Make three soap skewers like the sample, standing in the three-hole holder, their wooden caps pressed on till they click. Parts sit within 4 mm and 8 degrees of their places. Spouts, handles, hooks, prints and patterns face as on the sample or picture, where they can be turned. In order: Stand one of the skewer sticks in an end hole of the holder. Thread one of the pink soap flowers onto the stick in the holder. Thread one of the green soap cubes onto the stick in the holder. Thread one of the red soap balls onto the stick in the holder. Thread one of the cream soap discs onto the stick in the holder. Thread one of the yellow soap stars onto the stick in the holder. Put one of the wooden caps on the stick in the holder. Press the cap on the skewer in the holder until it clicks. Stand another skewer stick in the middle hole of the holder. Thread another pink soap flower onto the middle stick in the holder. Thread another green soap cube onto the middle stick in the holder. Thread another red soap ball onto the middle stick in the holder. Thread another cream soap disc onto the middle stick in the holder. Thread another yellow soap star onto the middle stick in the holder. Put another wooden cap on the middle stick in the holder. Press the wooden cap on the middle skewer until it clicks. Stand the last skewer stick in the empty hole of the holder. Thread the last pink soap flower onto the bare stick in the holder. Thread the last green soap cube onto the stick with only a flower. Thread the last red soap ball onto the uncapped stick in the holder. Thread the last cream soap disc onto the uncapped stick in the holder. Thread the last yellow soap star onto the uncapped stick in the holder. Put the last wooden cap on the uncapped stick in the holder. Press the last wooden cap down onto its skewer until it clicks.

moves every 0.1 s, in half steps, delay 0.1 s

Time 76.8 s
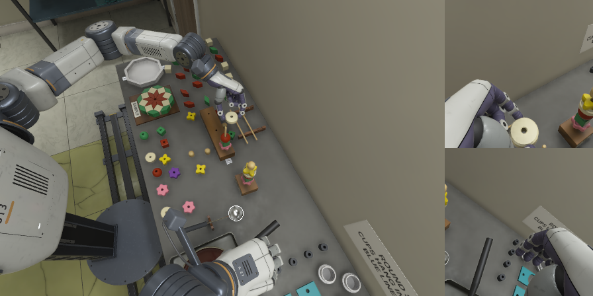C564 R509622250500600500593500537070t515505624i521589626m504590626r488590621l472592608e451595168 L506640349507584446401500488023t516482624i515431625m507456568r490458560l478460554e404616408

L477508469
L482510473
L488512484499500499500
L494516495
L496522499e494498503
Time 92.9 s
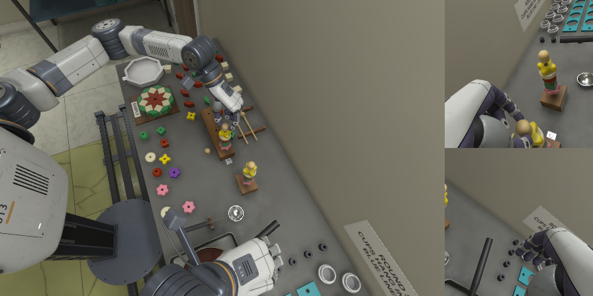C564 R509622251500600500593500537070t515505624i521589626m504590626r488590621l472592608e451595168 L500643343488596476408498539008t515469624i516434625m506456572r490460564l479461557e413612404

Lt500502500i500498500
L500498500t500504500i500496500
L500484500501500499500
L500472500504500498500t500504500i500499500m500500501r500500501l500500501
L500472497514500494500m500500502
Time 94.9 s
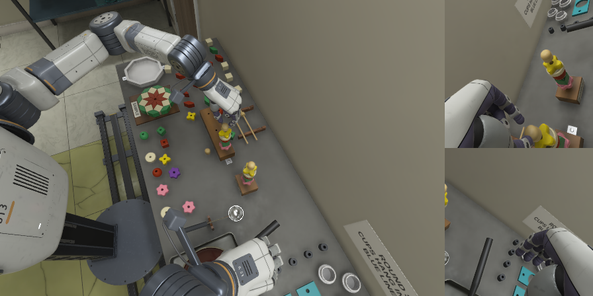C564 R509622251500600500593500537070t515505624i521589626m504590626r488590621l472592608e451595168 L501638343500600500408500539007t515469624i515437626m507457574r490460566l479461559e415607403

Lt500496500i501506500
L500502500t500496500i501506500
L500502500t500496500i501506499
Lt500495500i500505499
L501504499t500495500
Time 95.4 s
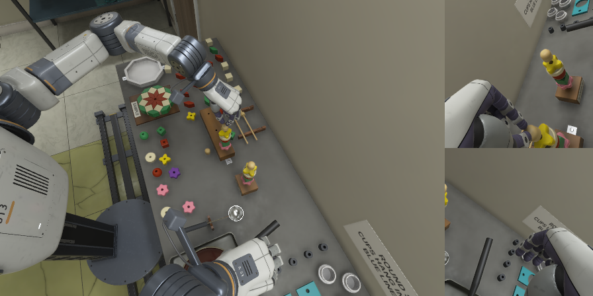C564 R509622251500600500593500537070t515505624i521589626m504590626r488590621l472592608e451595168 L501638343500600500408500539000t515463624i517447626m507457574r490460566l479461559e415607403

L501508499t500495500e499496501
L499510499t500496499i501504499
L499508501t500495498i501506498m500500498r500500498l500500498
L499512501t501492497i502510497m500500497r500500497
L500514500t501490496i502511496m500500497l501500497
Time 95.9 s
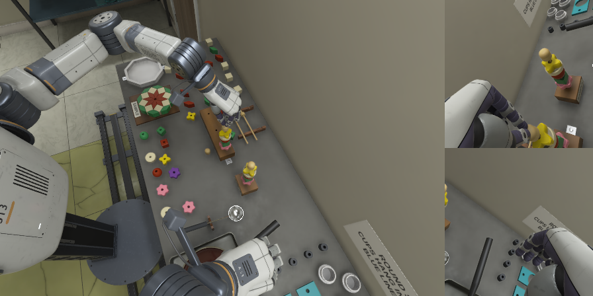C564 R509622250500600500593500537070t515505624i521589626m504590626r488590621l472592608e451595168 L500639342501600500408500539000t515460625i517448626m507457574r490460565l479461559e415607403

L500516500t501489496i502512496m500500497r500500497
L500522500t501488496i502513495m500500497r500500497l501499498
L500526503m500500497l500499498
L500530503m500500497r500500497l500500498
Lm500500497l500500498
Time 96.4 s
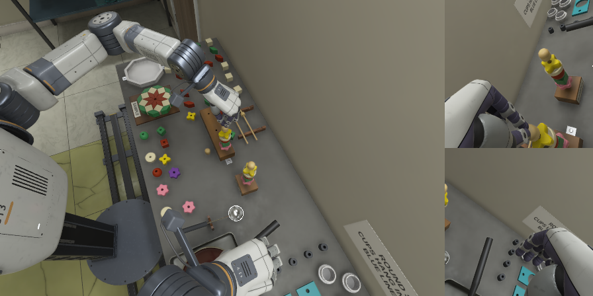C564 R509622250500600500593500537070t515505624i521589626m504590626r488590621l472592608e451595168 L500639342501600500408501539000t516459624i518449626m507456569r491460561l479460555e414607403

Lm500500497r500499497l500499498
L503522503t500493498i500508497
L502516504m500499499r499498499
L503512503m500499501r499499501
L501508501500500503500l500500501
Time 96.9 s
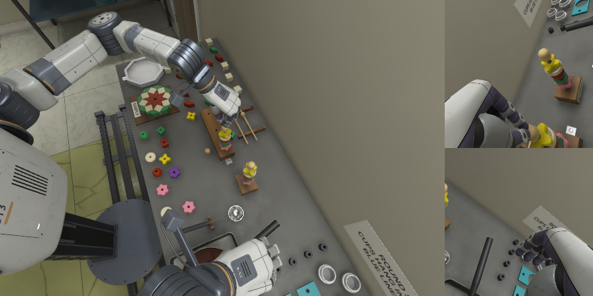C564 R509622250500600500593500537070t515505624i521589626m504590626r488590621l472592608e451595168 L500639342501600500408501539000t515460624i517449626m507456565r490459558l479459553e414607403

L500506500m500500502
L501504501r500500501
L501500501
L501498501
L500490500t501492497
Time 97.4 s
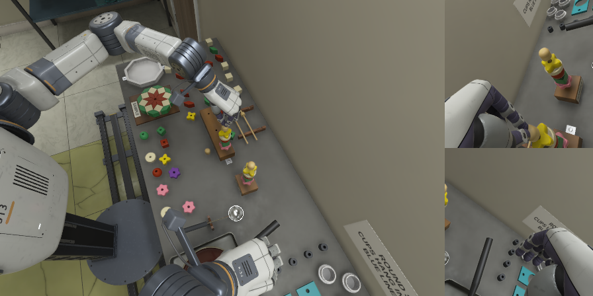C564 R509622250500600500593500537070t515505624i521589626m504590626r488590621l472592608e451595168 L501639342500600500408500539000t515460625i517449625m507456567r490458559l478459553e415607403

L500480500t501491497i501509497
L500470500t501490496i501510496m500500499r500500499
L500468500t501489496i501511496m500500498r500499498l500500499
L500478500t501488496i502512496m500500497l500499498
Lt502488496r500499498
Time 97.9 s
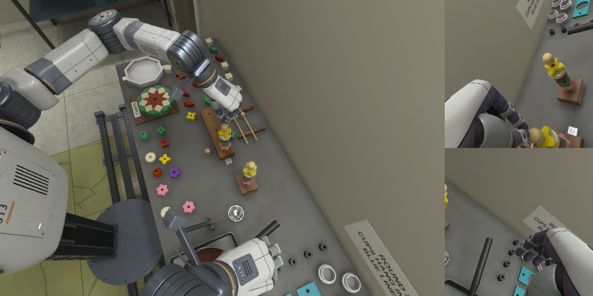C564 R509622250500600500593500537070t515505624i521589626m504590626r488590621l472592608e451595168 L501634342500600500408500539000t514460624i517450625m507456566r490458558l478459553e415605402

L500498500t502488496m500499498
Lr500499499
Lt501495499i501504499r500499499l500500499
L499504501496500502500t501498499i501501500
L499508504490500505500t500507500i499491501m500501504r500502503l501502502
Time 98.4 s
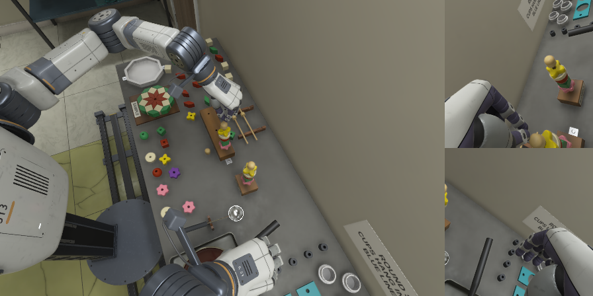C564 R509622251500600500593500537070t515505624i521589626m504590626r488590621l472592608e451595168 L501633342500600500408500539000t514460624i517450625m507455563r490457556l478458551e415604402

L499512507488500505500t500516500i498481501m500501508r500503507l501502506
L499512507t500518500i498478500m500500508r500502508l501502507
L499514507m500500506
L499514504i499493499m500501504r500501503l501501503
L499514504r500500502l500500502
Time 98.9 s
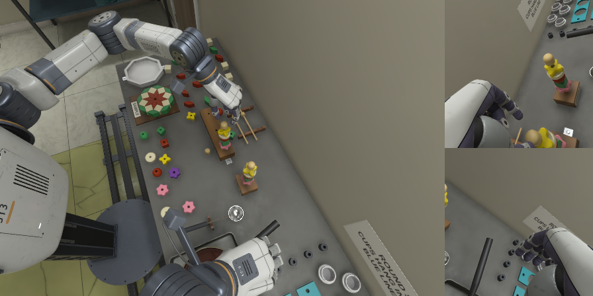C564 R509622251500600500593500537070t515505624i521589626m504590626r488590621l472592608e451595168 L500635344497600494408500539020t515477624i515429626m507455572r490459564l479461558e414607403

L497512506
L497514506496500502500r500500501
L499514504490500505500
L500516503488500505500
L501518501492500503500
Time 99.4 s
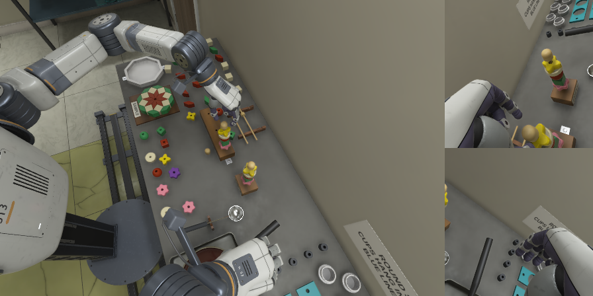C564 R509622251500600500593500537070t515505624i521589626m504590626r488590621l472592608e451595168 L500639345495599490408500539022t515480624i515427626m507457574r490460566l479461560e413609404

L500516500
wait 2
L500500500
hold
L500502500t500495500i500507500
L500510500e500498500
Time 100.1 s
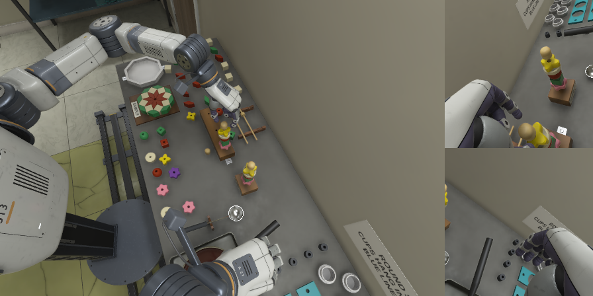C564 R509622250500600500593500537070t515505624i521589626m504590626r488590621l472592608e451595168 L500642345495599487408500539022t515479624i515427626m507457574r490460566l479461560e412610404

L500516500t500495500i500507500e500500500
L500512500t501496500i501507500e500500500
Lt501496500i501507500
L500500500t500496500i501507500
Lt500499500i500504499
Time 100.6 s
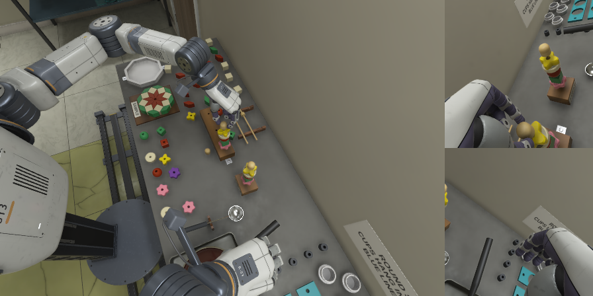C564 R509622251500600500593500537070t515505624i521589626m504590626r488590621l472592608e451595168 L500644345494599487408500539010t515473625i516438626m507457574r490460566l479461560e412610404

Lm500500499r500500499l500500499
hold
Lr500500498
Ll501500499
L501500493
L499500486
L498502482
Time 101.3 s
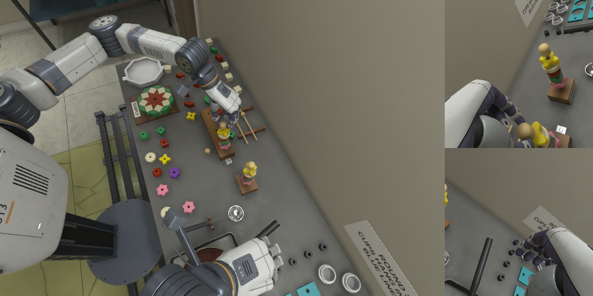C564 R509622250500600500593500537070t515505624i521589626m504590626r488590621l472592608e451595168 L500644345495599487408500539010t515474625i515440626m507457573r490460564l479461559e412610404

L498502482
L498502485
L495500488
L497500492
L500500497
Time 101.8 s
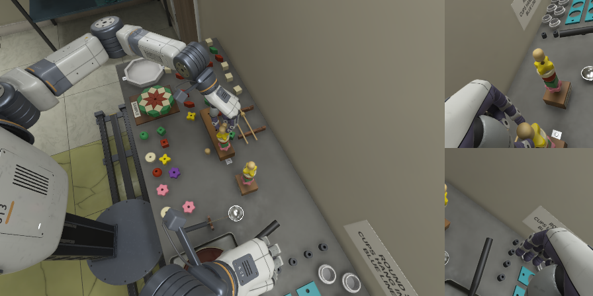C564 R509622250500600500593500537070t515505624i521589626m504590626r488590621l472592608e451595168 L499644340495599487408500539010t515474625i515440626m507457573r490460564l479461558e413611404

L503500506
L505500512
L507500517
L507500517
hold
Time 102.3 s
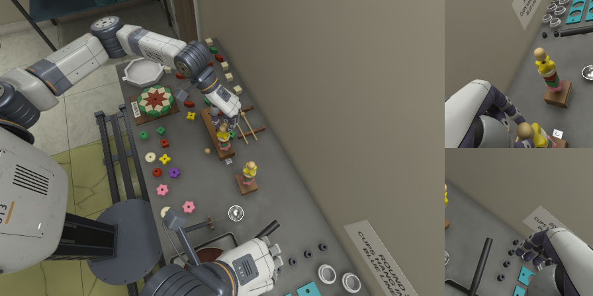C564 R509622250500600500593500537070t515505624i521589626m504590626r488590621l472592608e451595168 L499644341495599487408500539010t515474625i515439626m507457573r490460564l479461558e413611404

hold
hold
L504502501
L507502501
hold
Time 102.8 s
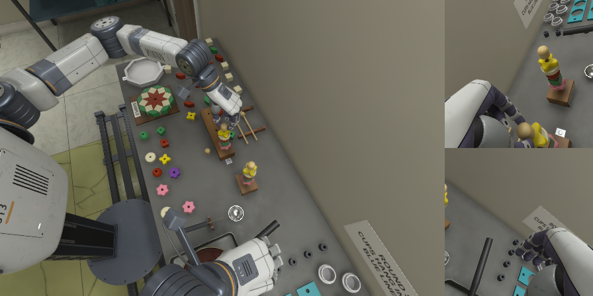C564 R509622250500600500593500537070t515505624i521589626m504590626r488590621l472592608e451595168 L501644343495599487408500539010t515474625i515440626m507457573r490460564l479461558e413611404

L503500500
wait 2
Lt500499500i500501500
L500502500t500499500i500501500
Lt500502500i500498500
L500500500t500505500i499496500
L500486500t500510499i499487499
L500472500t500505500i500489500m500500501r500500501l500500501
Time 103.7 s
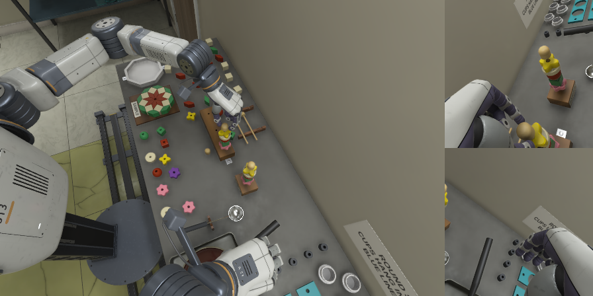C564 R509622251500600500593500537070t515505624i521589626m504590626r488590621l472592608e451595168 L501644343494599487408500539015t515477625i515437626m507457573r490460564l479461558e413611403

L500464500t500501500
L500466500t500498500i500498500r500500501
L500480500t500498500r500500501
L500492500
Lt500499500
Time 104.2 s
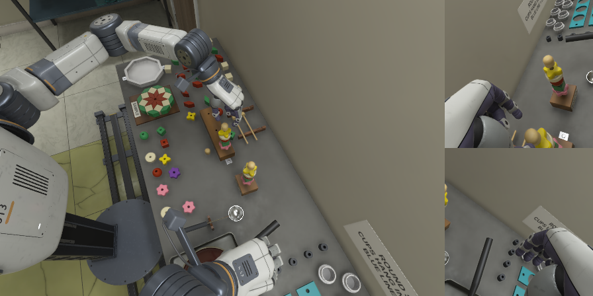C564 R509622250500600500593500537070t515505624i521589626m504590626r488590621l472592608e451595168 L501637343495599487408500539022t515480625i515427626m507457574r490460566l479461559e414608403

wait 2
L506506511506496503500t500497499i500503499
L514512526512490505500t501492499i501508499m500500498r500500499l500500499
L525524541517484508500t500497500i500502500m499500500r499500500l500500501
L528534550523480510500t500494499i501506499m500500499r500500499l500500499e521486486
L531544552526478510500t499500500i500501500m500500501r500500501l500500501e523486483
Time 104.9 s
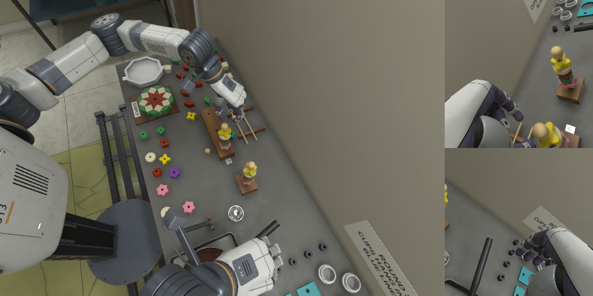C564 R509622250500600500593500537070t515505624i521589626m504590626r488590621l472592608e451595168 L503639348492599494406495533014t516474624i516432625m506457573r490460565l479461559e416607402

L529550551529478510500t500495499i500506499m500500499r500500499l500500499
L528554550529478510500t500500501i500499500m500500501r500500501l500500501
L527556548529476510500t500503501i499497501
L528558547527476511500
L528560547527476511500
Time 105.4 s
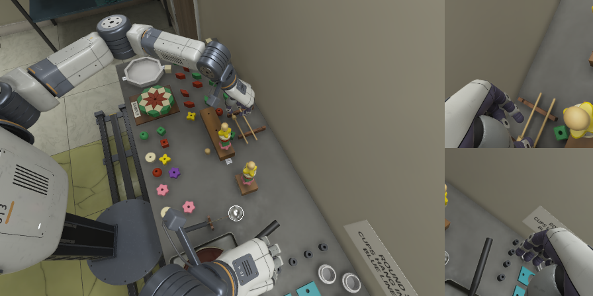C564 R509622250500600500593500537070t515505624i521589626m504590626r488590621l472592608e451595168 L510651361482597514403481512012t515472624i516433625m507457574r490460566l478461560e422606397

L528558547527478511500
L528558547529478510500
L528558547529478510500
L528558547527478509500
L528560547526478510500
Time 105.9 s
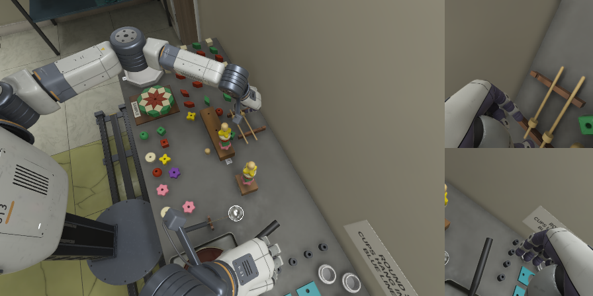C564 R509622251500600500593500537070t515505624i521589626m504590626r488590621l472592608e451595168 L517666374468589532405471486015t515475625i515431626m507457574r490460566l478461560e432609386

L526556545526480510500
L520542534520484507500
L514530523514490505500
L508514512509494502500
hold
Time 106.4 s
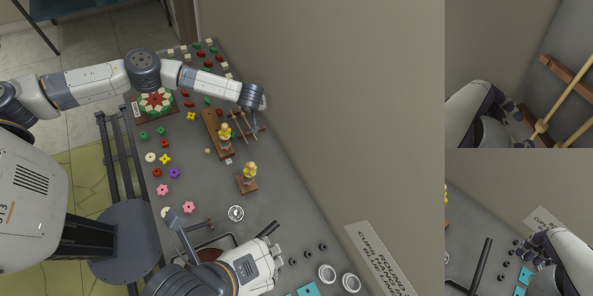C564 R509623250500600500593500537070t515505624i521589626m504590626r488590621l472592608e451595168 L522677384456580541411469467015t515475625i515431626m507457574r490460566l478461560e442615371

hold
hold
L496514499
L494526497
L491532498
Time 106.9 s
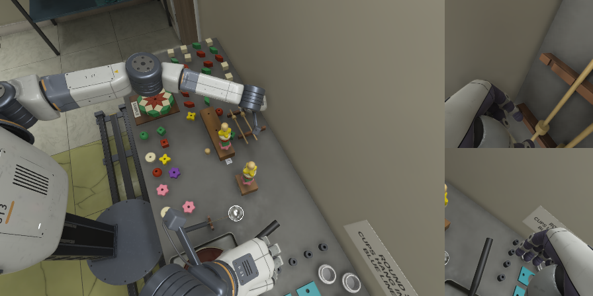C564 R509622251500600500593500537070t515505624i521589626m504590626r488590621l472592608e451595168 L522678385455579542412469464015t515475625i515431626m507457574r490460566l478461560e442616369

L491528498e495506506
L493522496
L497514497
L499508499
hold
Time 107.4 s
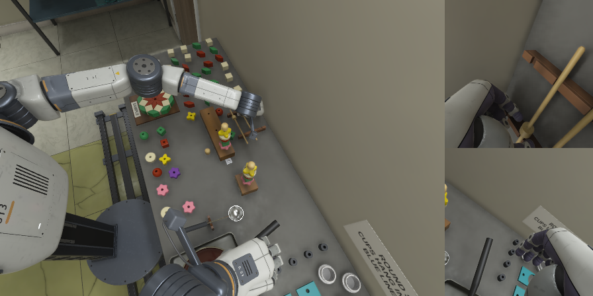C564 R509622251500600500593500537070t515505624i521589626m504590626r488590621l472592608e451595168 L520685384455579542412469464015t515475625i515431626m507457574r490460566l478461560e442619370

hold
hold
L499500499t500494500i500506500
L499502499
Lt500494500i501506500
Lt500495500i501506500
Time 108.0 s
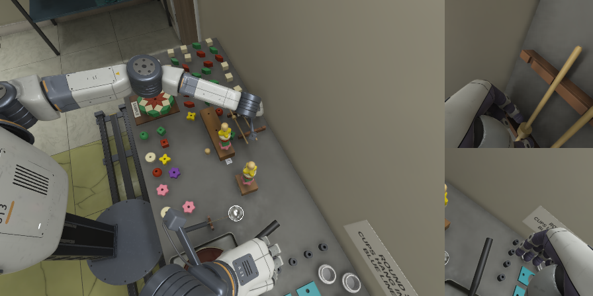C564 R509622250500600500593500537070t515505624i521589626m504590626r488590621l472592608e451595168 L520686384455579542412469464009t515471625i515436626m507457574r490460566l478461560e441619370

Lt500498500i501506500
Li500502499
Lt501493498i501507498m500500499r500500499l501500499
L500498500t501487496i501511496m500500497r500500497l501500497
L503484500t501484495i502514495
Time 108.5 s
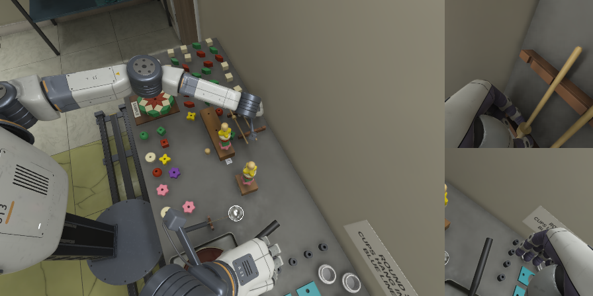C564 R509622250500600500593500537070t515505624i521589626m504590626r488590621l472592608e451595168 L520686384455579542412469464006t515469625i516439626m507457574r490460566l478461560e441619370

L506470503499500499500m500500497r500500497l501500497
L500462500487504496500i502515495m500500497r500500497l501500497
L491466495474506496500m500500497r500500497
L483470492467508495500m500500497r500500497l500500498
L475478489462508495500m500500497r500500497l500500498
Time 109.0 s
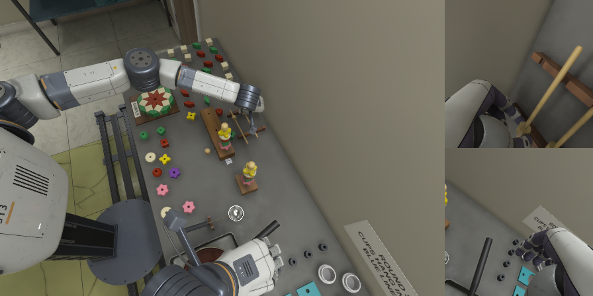C564 R509622250500600500593500537070t515505624i521589626m504590626r488590621l472592608e451595168 L520680383457583537411468469004t515468624i515440626m507456569r490460561l480461555e439616375

L474482487460510494500
L472484486460510494500t502485495m500500497r500499498l500499498e456496557
L472484486459508495500
L474482487459508495500
L474484487459510495500i503515495m500499498r499499499l500499499
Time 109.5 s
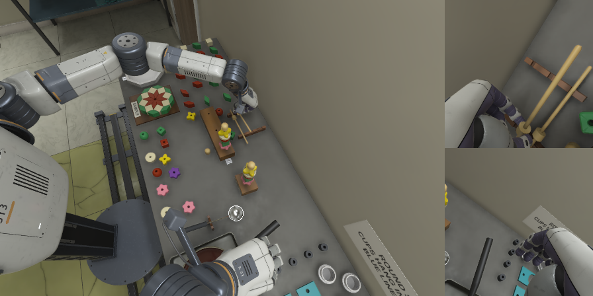C564 R509623251500600500593500537070t515505624i521589626m504590626r488590621l472592608e451595168 L515676379463592513407465486004t515467624i515440626m507456565r491460558l479460552e428615390

L474486487460510494500
L474488487460510494500
L474486487460508494500r500499499l500499499
L474486487459508495500
L472488486459510495500
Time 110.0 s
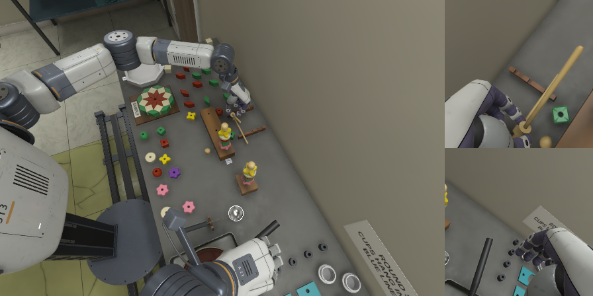C564 R509622251500600500593500537070t515505624i521589626m504590626r488590621l472592608e451595168 L508672375468593483405469506004t515467624i517440626m507455563r490459557l478459551e418619399

L472488486459510495500r500498499
L474488487462510495500
L474492487462510495500
L474496487460508494500
L474500484459508495500
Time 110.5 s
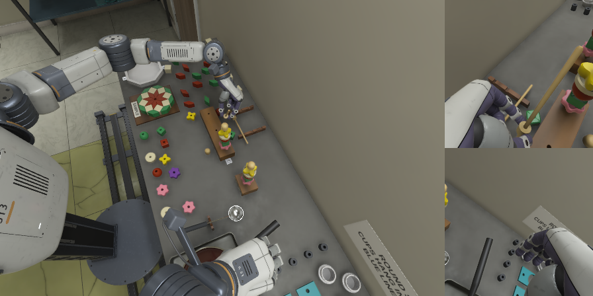C564 R509622251500600500593500537070t515505624i521589626m504590626r488590621l472592608e451595168 L501668370470583452405480525004t515467624i517440626m507455563r490457555l478458550e411625403

L475504486459510495500e482528500
L475510486460510496500
L475512486462510495500
L480512487470506494500
L485508492479504497500
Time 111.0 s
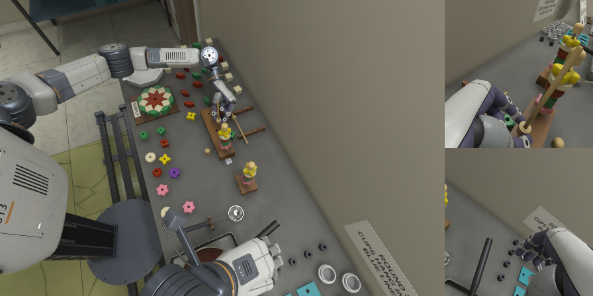C564 R509622251500600500593500537070t515505624i521589626m504590626r488590621l472592608e451595168 L494668365468563429407495537004t515467624i517440626m507455563r490457555l478458550e407633402

L493504496489502498500
L499502499494502500500
hold
hold
hold
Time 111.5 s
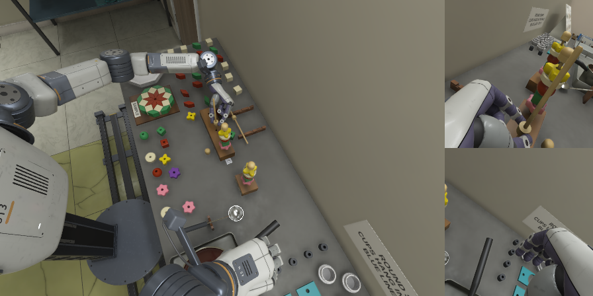C564 R509622250500600500593500537070t515505624i521589626m504590626r488590621l472592608e451595168 L492669364468556423408500539004t515467624i517440626m507455563r490457555l478458550e406636401

L499502499501500501500
L499506499503500503500
L499508499504500504500
L500508500t503486496
L500506500
L500506500
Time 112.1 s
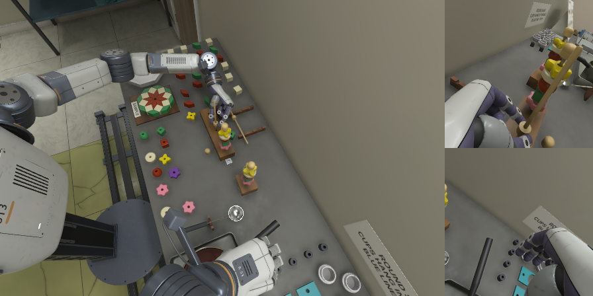C564 R509622250500600500593500537070t515505624i521589626m504590626r488590621l472592608e451595168 L492671364466557425408498539004t515467624i517440626m507455563r490457555l478458550e406636401

hold
L500504500
L500506500
L500508500
L500500500
